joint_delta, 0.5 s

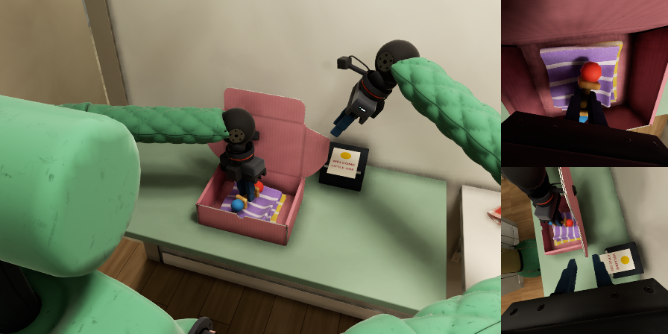R joints 82 54 -73 102 105 -79 -40, 796 -238 1062, 3 47 -88, 100 -6 0, 30. L joints 77 28 -88 103 83 -82 52, 715 -36 861, -6 -13 -99, -38 -91 14, 14. Torso joints 651. Base. Camera -92 -261 1689, 73 19 -66, 26 -97 0

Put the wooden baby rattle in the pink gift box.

L487496493493486510498514 B500500500
